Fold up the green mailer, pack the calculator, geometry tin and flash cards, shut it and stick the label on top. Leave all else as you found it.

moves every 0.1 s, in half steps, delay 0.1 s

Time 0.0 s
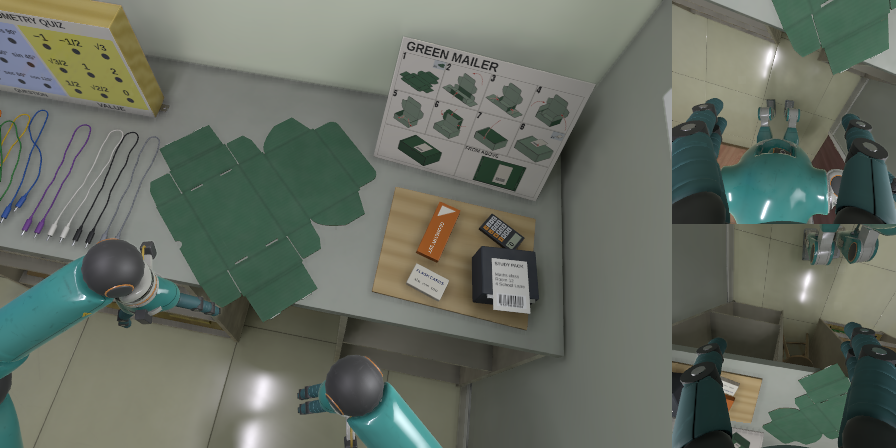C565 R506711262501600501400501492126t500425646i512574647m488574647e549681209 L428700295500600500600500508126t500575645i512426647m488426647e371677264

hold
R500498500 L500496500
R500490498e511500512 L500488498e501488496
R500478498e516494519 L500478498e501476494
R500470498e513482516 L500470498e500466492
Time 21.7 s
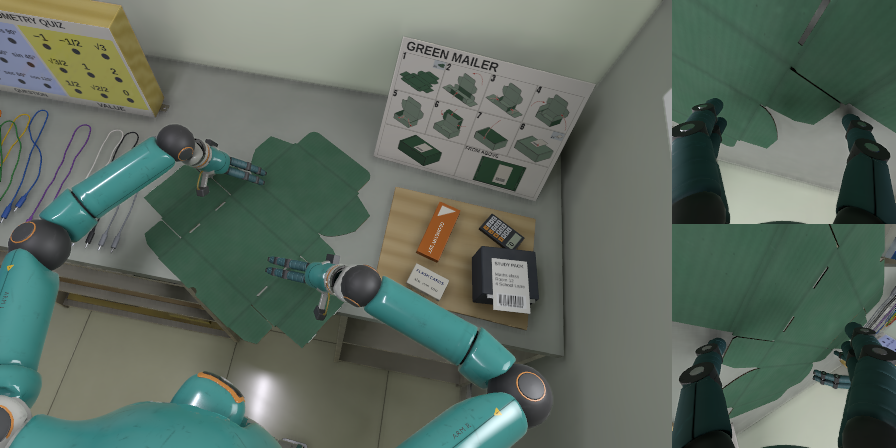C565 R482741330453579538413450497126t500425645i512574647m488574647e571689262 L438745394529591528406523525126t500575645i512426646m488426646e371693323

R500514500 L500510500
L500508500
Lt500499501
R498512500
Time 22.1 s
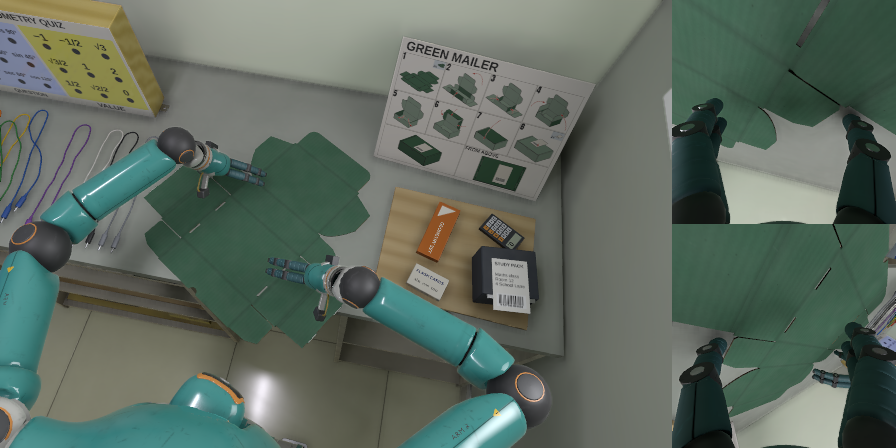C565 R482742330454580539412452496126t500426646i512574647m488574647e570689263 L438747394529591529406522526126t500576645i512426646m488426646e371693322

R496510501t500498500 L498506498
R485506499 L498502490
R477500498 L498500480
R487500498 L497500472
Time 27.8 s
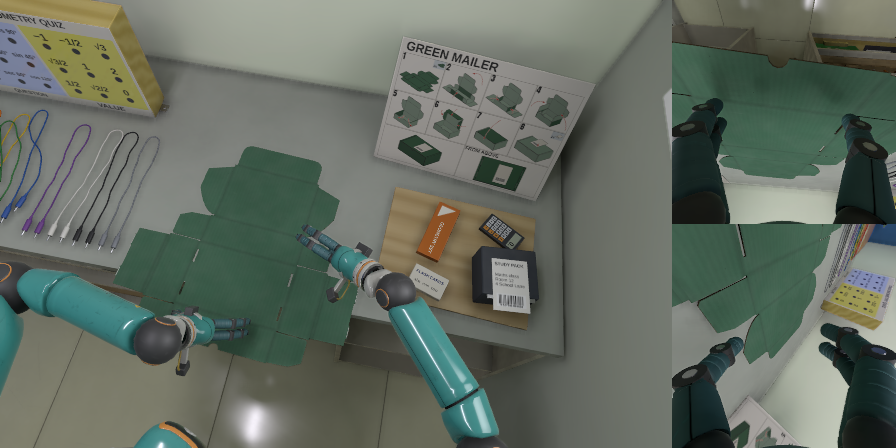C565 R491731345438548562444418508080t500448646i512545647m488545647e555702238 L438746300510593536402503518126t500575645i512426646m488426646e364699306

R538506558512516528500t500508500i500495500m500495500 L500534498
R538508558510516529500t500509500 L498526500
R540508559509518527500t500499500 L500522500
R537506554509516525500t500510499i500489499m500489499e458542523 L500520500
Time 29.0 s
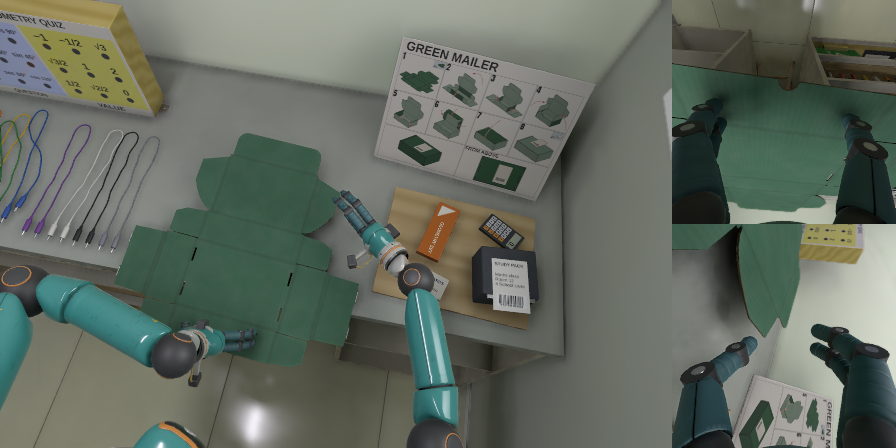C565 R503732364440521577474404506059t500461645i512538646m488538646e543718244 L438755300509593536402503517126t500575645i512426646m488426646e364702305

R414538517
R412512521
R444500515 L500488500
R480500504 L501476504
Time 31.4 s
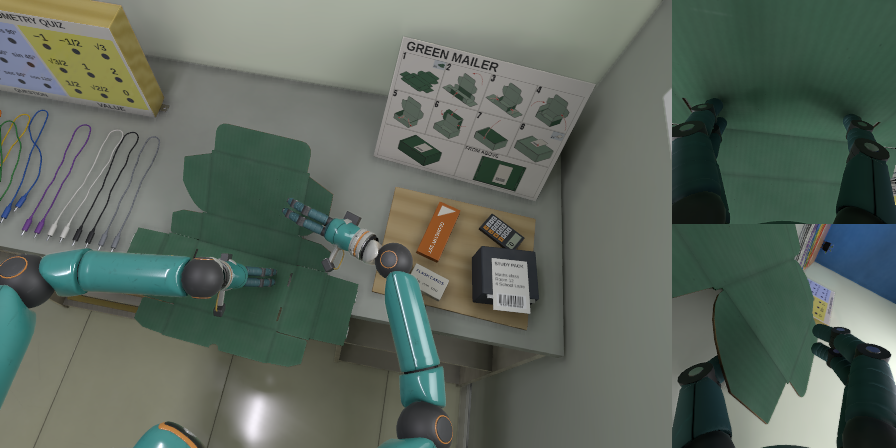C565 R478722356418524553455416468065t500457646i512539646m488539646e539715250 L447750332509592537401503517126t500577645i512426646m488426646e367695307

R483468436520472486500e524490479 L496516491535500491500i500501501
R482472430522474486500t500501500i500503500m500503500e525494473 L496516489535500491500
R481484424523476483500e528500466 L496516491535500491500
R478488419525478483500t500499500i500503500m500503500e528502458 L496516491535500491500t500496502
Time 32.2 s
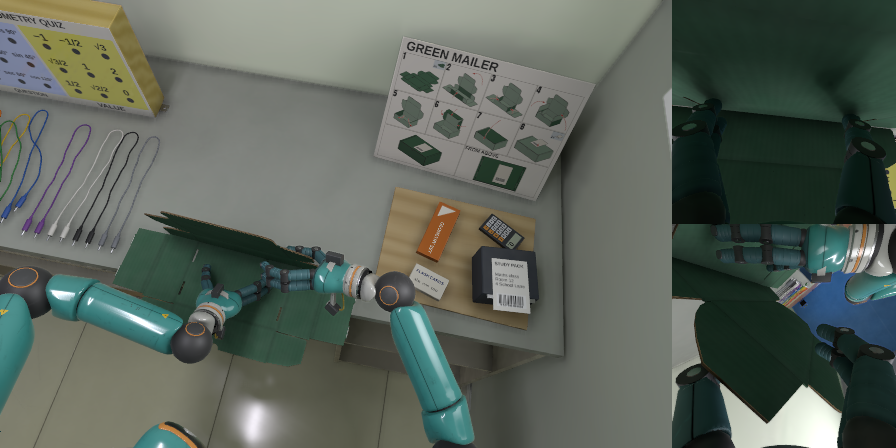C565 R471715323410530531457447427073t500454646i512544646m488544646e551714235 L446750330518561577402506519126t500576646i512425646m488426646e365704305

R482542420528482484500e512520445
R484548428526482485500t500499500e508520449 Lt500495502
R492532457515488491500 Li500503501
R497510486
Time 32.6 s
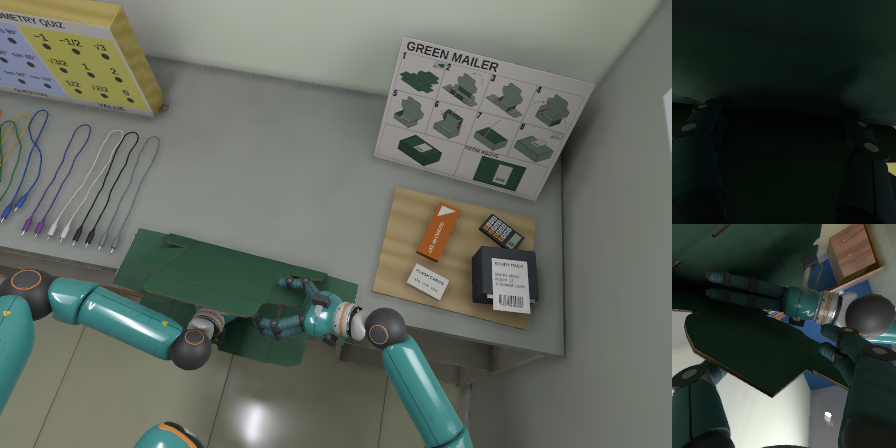C565 R467723305410535527462469413082t500449645i512548646m488548646e554718223 L447750330519558579402506520126t500576645i512425646m488426646e365704304

R500502500500498500500
Rt500503500 Lt500494502
Li500504501
hold
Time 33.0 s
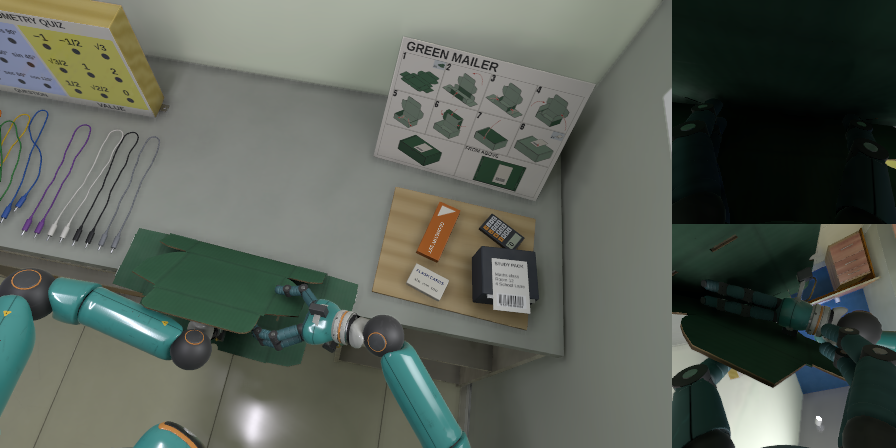C565 R467725303410535525464472411082t500449645i512548646m488548646e554718222 L447750330519558579402506520126t500576645i512425646m488426646e365704304

hold
R508476533496498503500 Li500504502
R519456568491498506500t500502501 L500510498494500499500t500493503i500505502
R523454587487502507500 L498510502482500503500
R522466591485504505500e480472575 L499508504469500506500i500505502
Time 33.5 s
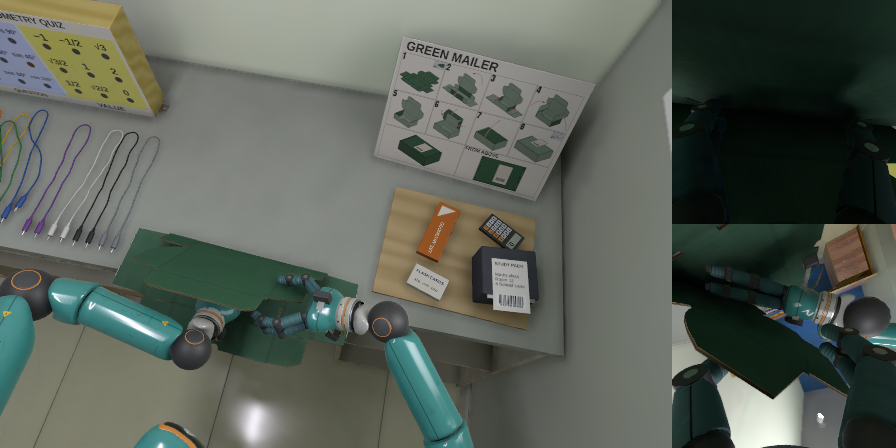C565 R470719313409534523465467412080t500451646i512548646m488548646e551716233 L447750330519560578402506519126t500576645i512425646m488426646e365703305

R524480593484506503500e476470574 L501508506463500507500e496472511
R525492595484508503500e467476570 L501510506461500508500
R525508595485508505500e460482567 L501510506461500510500
R524520593485508505500t500499499e454482568 L501512506461500510500
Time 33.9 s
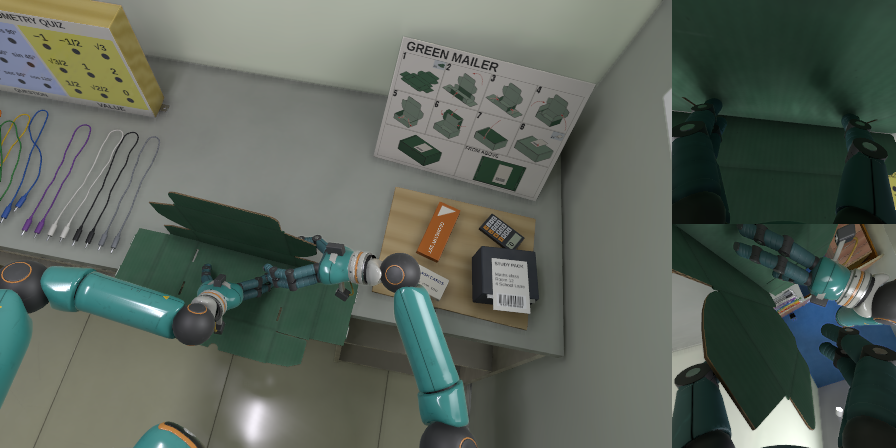C565 R473715330409534522464457417080t500451646i512548646m488548646e546711245 L447750331515577563402505518126t500575646i512425646m488426646e365698306

R531536586482508503500e451482563 L499512506463500509500t500495502i500506503
R545540573486508501500e456476556 L499512506463500509500
R568528534491506487500t500499500 L501512506463500509500
R582508492501502471500 L501510506463500509500i500507502
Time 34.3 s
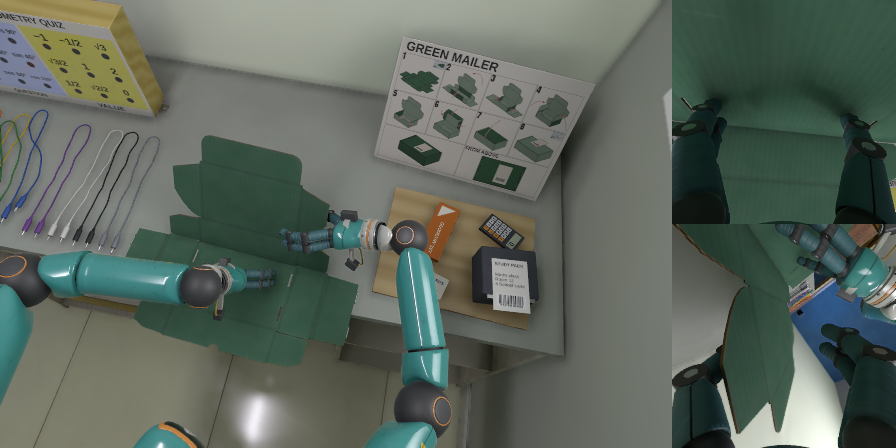C565 R480721348409535522462446425081t500450645i512548646m488548646e536707259 L447750332509591539401503517126t500574646i512425647m488426646e367694308

R569500458505500464500 L499494504471500508500t500496501
R538506433508498466500 L494476503480500504500
R508506415508498468500 L478474504490500502500t500499500
R487508403510498467500e567482414 L460486506496500503500t500504499i500497499
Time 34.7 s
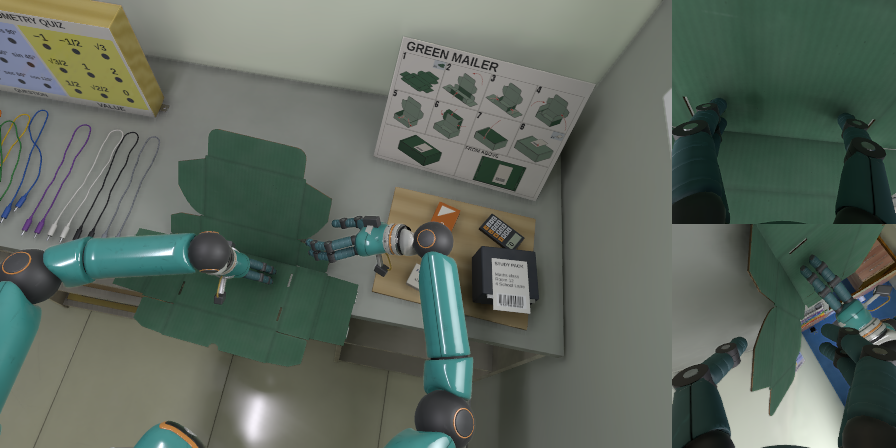C565 R494723341419554524450459424082t500450645i512548646m488548646e546702252 L447748333505598519401502516125t500570647i512430648m488426646e371692309

R478512396510496467500 L450496506i500495498
R476512397508494468500 L448500506
R471514402508494468500 L448504506500500502500t500501499
R460518410508496468500 L451502508
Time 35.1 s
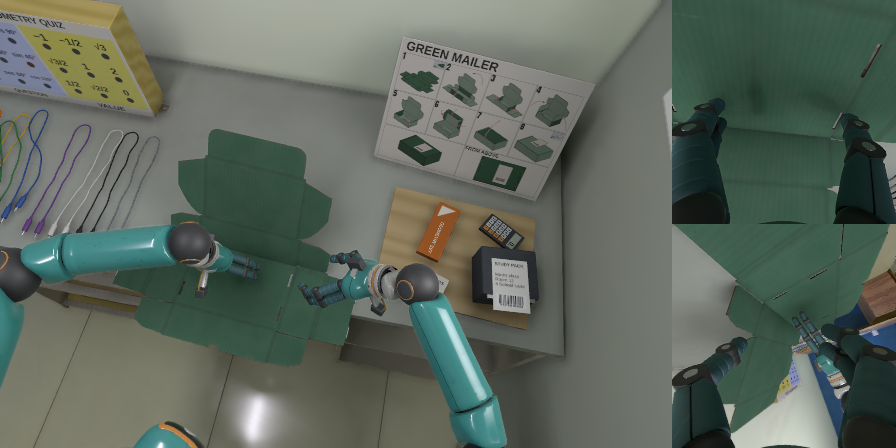C565 R491726317436572529443481420082t500450645i512548646m488548646e561695231 L436746334503598517401501516126t500574646i512427647m488426646e360690308

R443526428504496467500 L451502508
R426532447497498466500 L451504508498500502500t500501500
R412538466493498467500 L454510507
R408542475493500467500 L465518507
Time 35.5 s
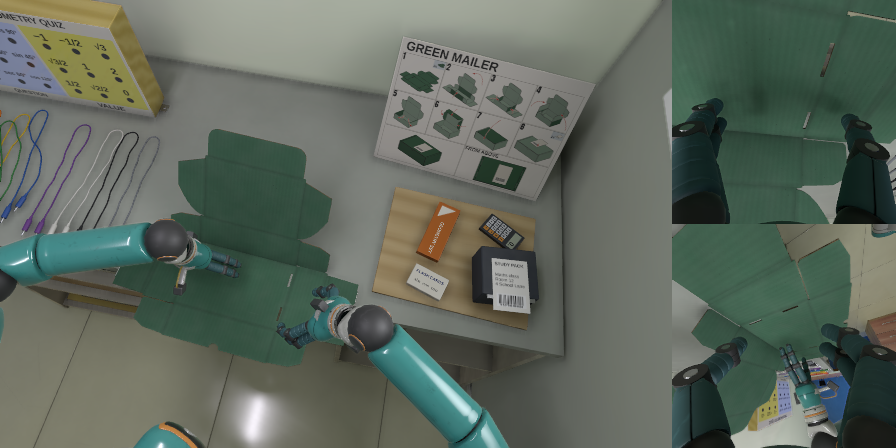C565 R481731304453583531441497419082t500450645i512548646m488548646e561693232 L426746336502598517401499516126t500575645i512426646m488426646e353690307

R406542478495502466500 L480520504
R406540478495502466500 L494518499
R406540480493500467500 L498518500
R404540480493500467500 L500518500
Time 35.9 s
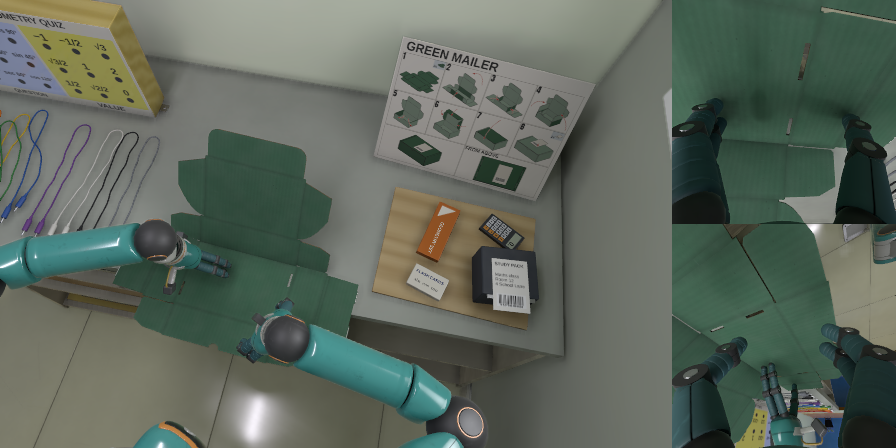C565 R459741298479593529441511420082t500450645i512548646m488548646e539700260 L421750336502598517401499516126t500575646i512426646m488426646e349691305

R404542480495502464500
R413540480496502468500
R447524488498500480500 Li500502501
Li500502502
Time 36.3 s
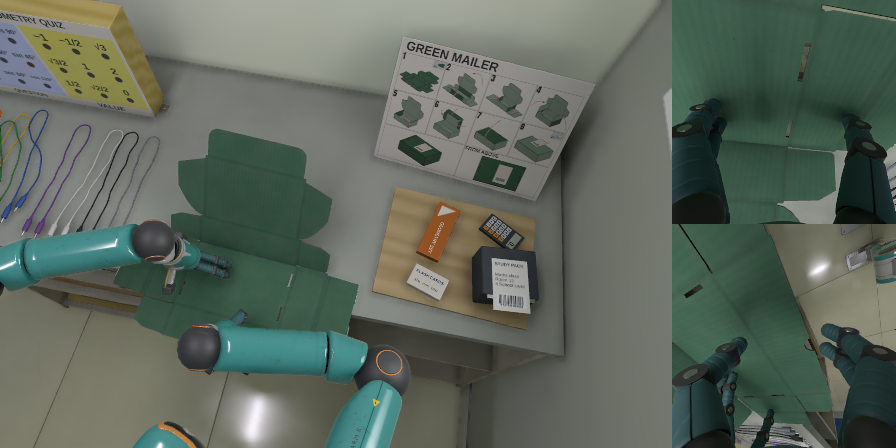C565 R441748294500596526444522420082t500450645i512548646m488548646e517702273 L421750337504598517401501516126t500576645i512425645m488426646e348691305

R500500500 Lt500499500i500503502
hold
R500500502
hold
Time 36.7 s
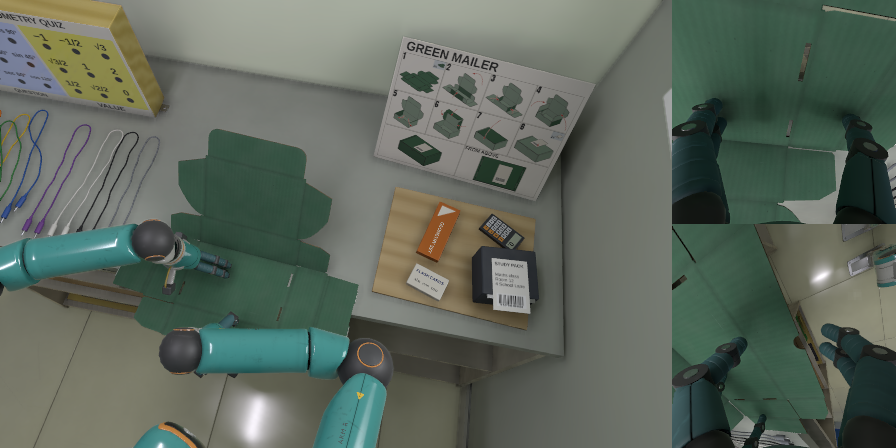C565 R439749293503596526445524420082t500450645i512548646m488548646e513702275 L421750337504598517401501517126t500576645i512425646m488426646e348691305

R503500504
Li500503501
R501500504
Lt500498501
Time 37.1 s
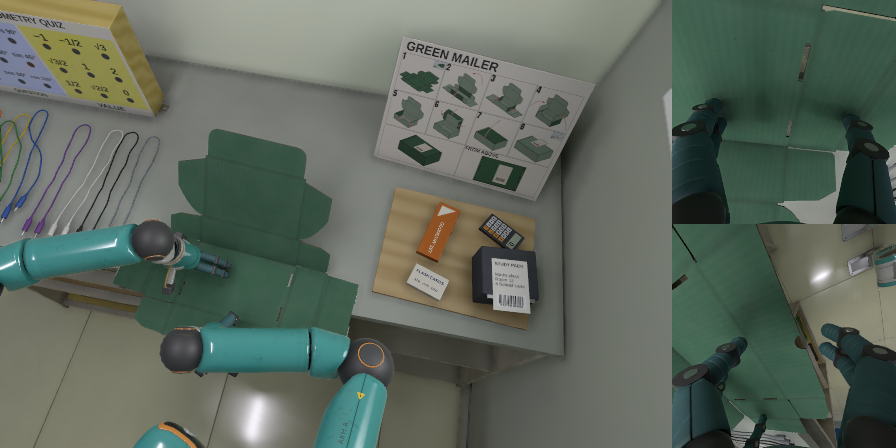C565 R439749294503596526445524420082t500450645i512548646m488548646e513702274 L421750337504598517401501517126t500576645i512425646m488426646e348692305

hold
Li500504502
R504508501506500499500 L500514500
R511522502519500494500 L500518500
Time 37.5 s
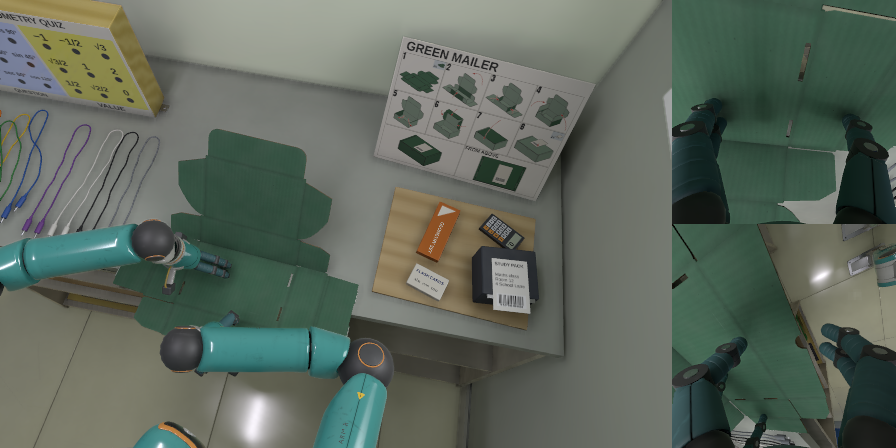C565 R439749294503596527445524420082t500450645i512548646m488548646e513702275 L421750337504598517401501517126t500576645i512425646m488426646e348692305

R516524509529500492500 Lt500498501
R515514526531500492500 Li500505502
R512496528523500493500
R505478517
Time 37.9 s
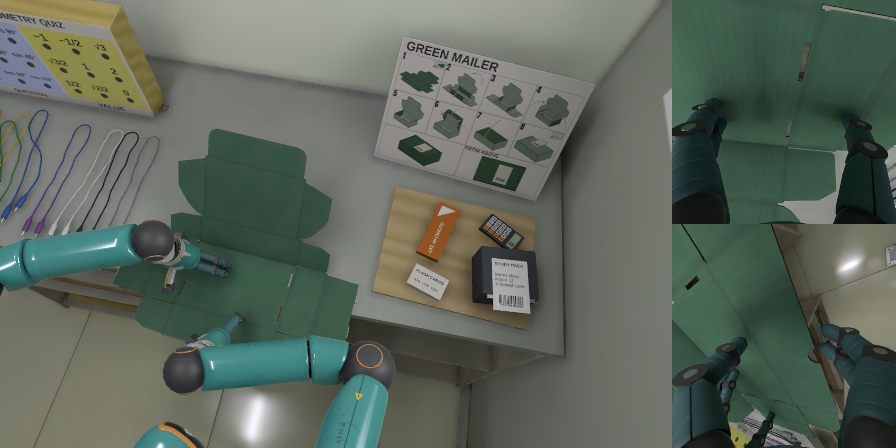C565 R442752298508589545446542427082t500450645i512548646m488548646e514703274 L421750337504598517401502517126t500576645i512425646m488426646e348692305

R502462510 Li500505502
R502450512496498503500 Lt500497501
R505444526491498508500
R510444541486498513500 Li500506502
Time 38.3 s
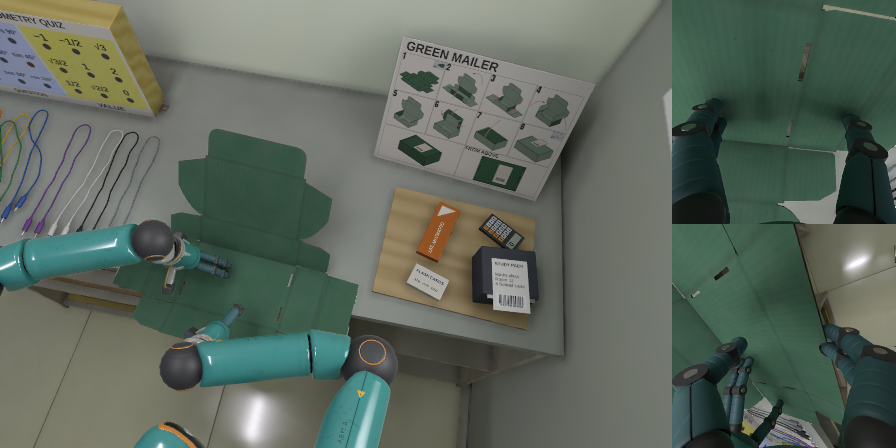C565 R443743301507589545447541426084t500450645i512549646m488552646e516697275 L421750337504598517401502517126t500576645i512425646m488426646e348692305

R512450553483498516500m500496500
R518458562483498518500m500494500
R523474567483498518500m500492500
R530490570481500518500m500490501
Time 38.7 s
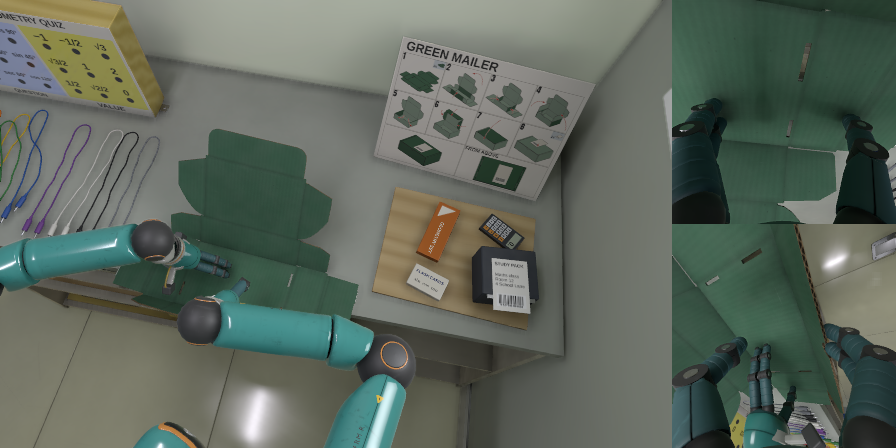C565 R446735310498594534446528420085t500450645i512549646m488555646e521692275 L421750337504598517401502517126t500576645i512425646m488426646e348692305

R534504569483500516500m500489501 L500518498t500496502
R535518564485500515500m500488501 Li500507503
R525524546480500514500m500488500
R510518520471502510500m500488500
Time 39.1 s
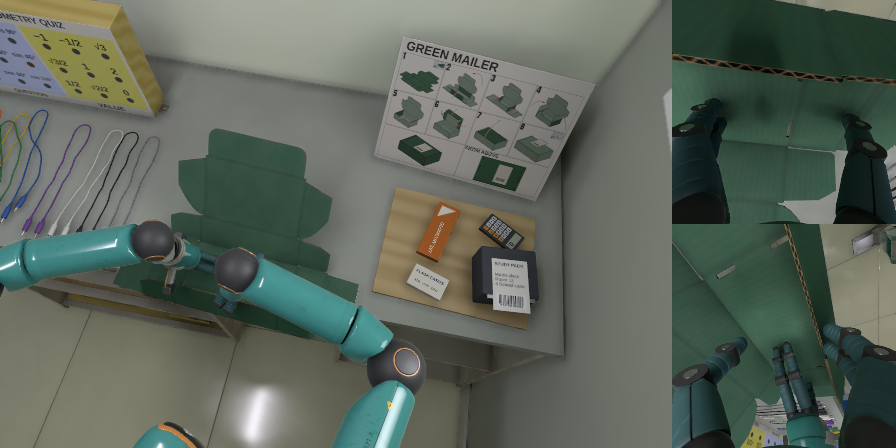C565 R451737322487597521445510417084t500450645i512550646m488552646e524692273 L421750337504598517401501516126t500575646i512425646m488426646e348692305

R503512504466500503500t500490500i500510500m500500501 Li500508503
R503510504468494492500t500484500i500518500m500511502
R502514500470492492500t500480501i500523500m500518502
R500522490467496500500i500515500m500515502
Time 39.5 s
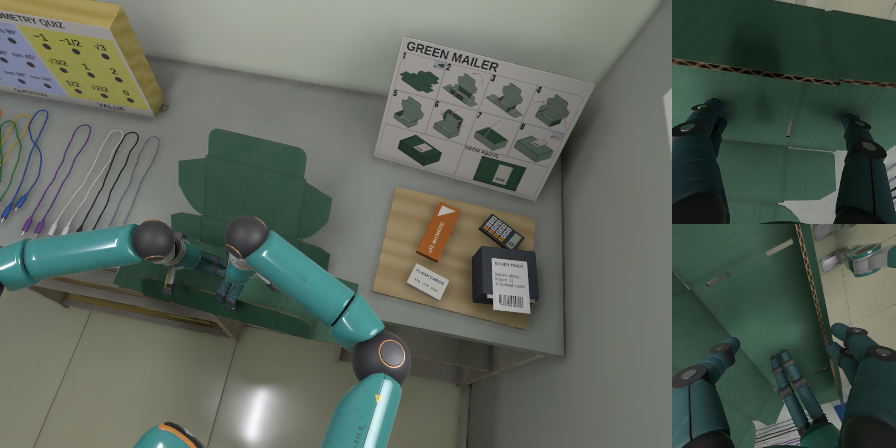C565 R452739323488599494447488416114t500434646i512567647m488564647e516691277 L421750337504598517401501516126t500575646i512425646m488426646e348692305

R499524486472498503500m500512499 Li500508503
R499516494t500495499m500507499
R498510500t500497499m500505499 Lt500496501i500508503
Ri500494502
